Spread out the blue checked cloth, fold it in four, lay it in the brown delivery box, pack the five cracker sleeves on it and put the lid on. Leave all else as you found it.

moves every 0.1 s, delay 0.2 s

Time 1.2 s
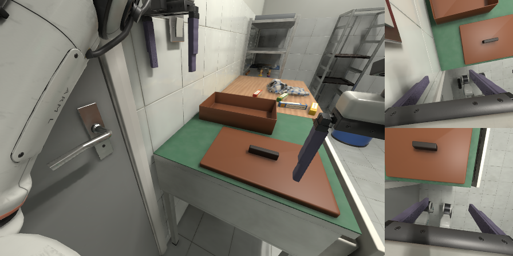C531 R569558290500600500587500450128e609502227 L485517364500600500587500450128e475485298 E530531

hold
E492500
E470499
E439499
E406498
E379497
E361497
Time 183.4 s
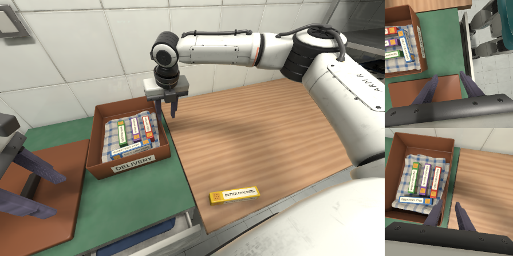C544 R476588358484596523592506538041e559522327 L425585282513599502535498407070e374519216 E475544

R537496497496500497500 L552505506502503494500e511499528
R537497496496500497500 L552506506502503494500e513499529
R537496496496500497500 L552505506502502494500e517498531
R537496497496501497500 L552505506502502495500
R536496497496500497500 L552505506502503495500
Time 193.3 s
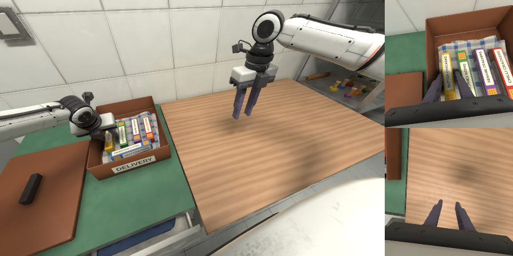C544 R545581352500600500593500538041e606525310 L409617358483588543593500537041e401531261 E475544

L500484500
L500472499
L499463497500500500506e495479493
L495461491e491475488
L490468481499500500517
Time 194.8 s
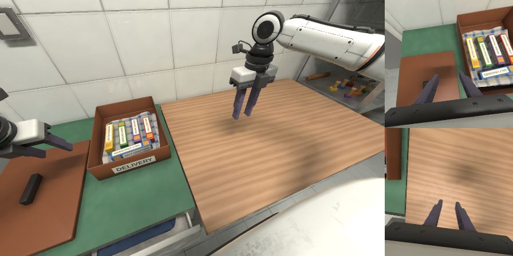C544 R545582352500600500593500538041e606525310 L388594318484590541593500536064e376516221 E475544

L477500456498500499500e495511453
L480500461e499509460
L485499472
L490500483499500500500
L495500492
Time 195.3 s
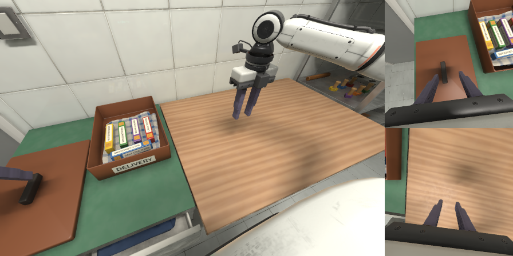C544 R545581352500600500593500538041e606525310 L375594293486591539594500535064e372522194 E475544

L499500498499500500500
hold
hold
hold
L498503503
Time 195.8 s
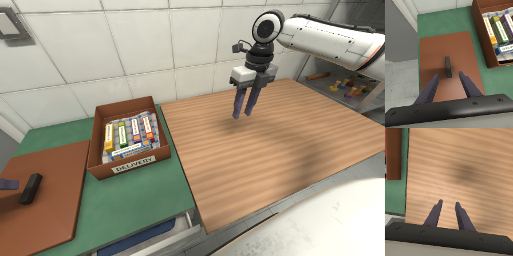C544 R545581352500600500593500538041e606525310 L372594289486591538594500535064e372524189 E475544

L497507506
L496514511
L494520515e498505517
L493523517
L494526516
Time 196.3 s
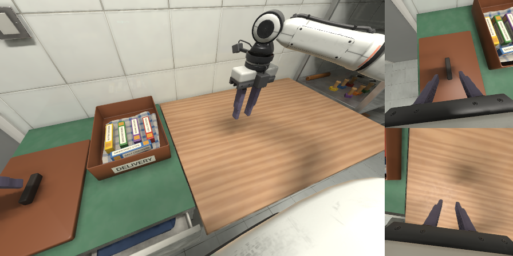C544 R545581352500600500593500538041e606525310 L371597291486591538594500535064e372524192 E475544

L496526512
L497525507
L498522503
L499519500
L500513500
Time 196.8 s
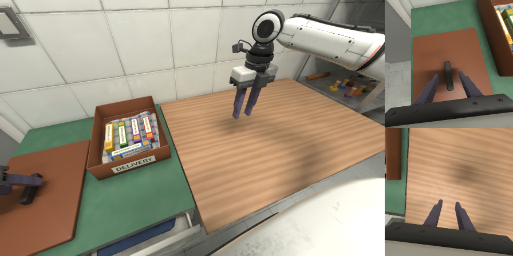C544 R545581352500600500593500538041e606525310 L369611299486591538594500535064e371527202 E475544

L501508500
hold
hold
hold
L500500500500500500460
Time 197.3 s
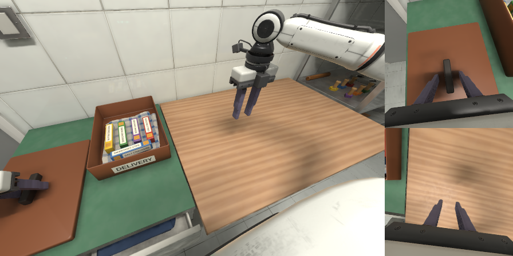C544 R545581352500600500593500538041e606525310 L368617299486591538594500535064e371529203 E475544

L500500500500500500460
L500500500500500500460
hold
L500500500500500500462
hold
hold
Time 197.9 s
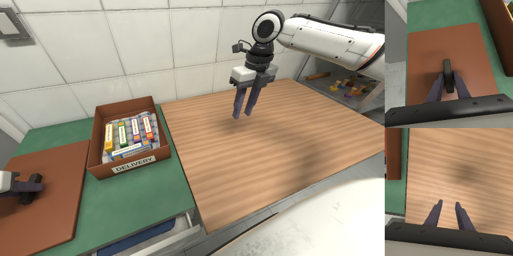C544 R545581352500600500593500538041e606525310 L368617299486591538594500535023e371529203 E475544

hold
L500500500500500500492
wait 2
L500495500
L500488500
L500475501
L500464502e501488493
L501456501
L501455502
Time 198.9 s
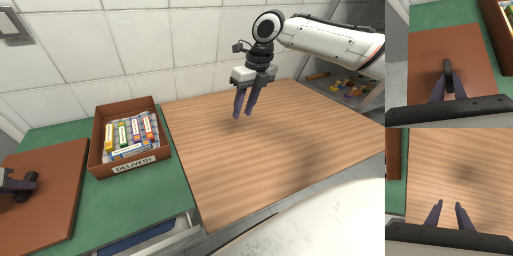C544 R545581352500600500593500538041e606525310 L369611299486592537594500535022e371528202 E475544

L506459507
L513464513501500500500
L521470522502500500500e504485519
L528476529503500500500e506483527
L532483533502500499500e508485533
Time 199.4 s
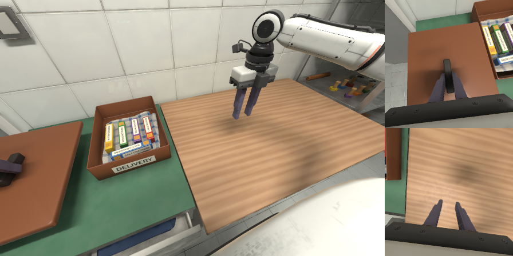C544 R545581352500600500593500538041e606525310 L373590303486592538594500535022e372522202 E475544

L534487535502500499500e510488537
L536492536503500499500e512491537
L537494537e514493537
L536497536502501499500e516495537
L536497537503500499500e519496538
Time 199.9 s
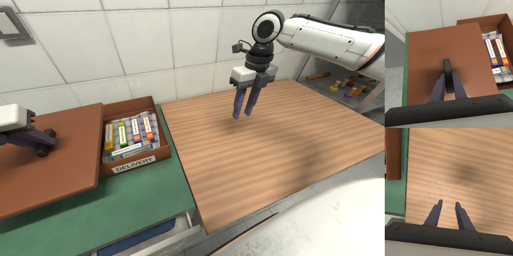C544 R545581352500600500593500538041e606525310 L391584322487591540593497537022e377514221 E475544

L536498537503500499500e521498537
L536497537503500499500e524499537
L536498536e526501535
L535499535503500499500e527503533
L533501533e526506529
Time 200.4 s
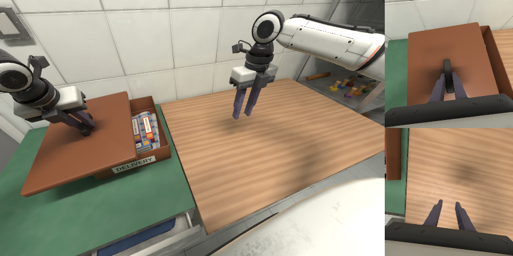C544 R545581352500600500593500538041e606525309 L409584341489590542593494537022e389513243 E475544

L528502529e525507525
L520502520502500500500e519504517
L511501512e510503508
L503498505e503502503
L501497501
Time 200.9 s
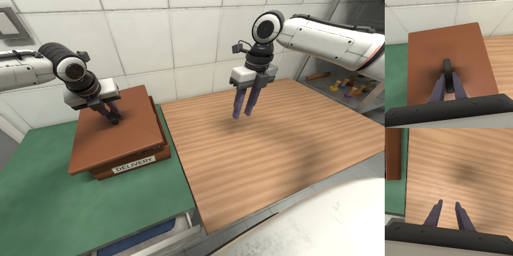C544 R545581352500600500593500538041e606525309 L426586358489589545592492537022e403516259 E475544

L499497500501500500500
hold
L499498500501500500500
L500501500
L501505500
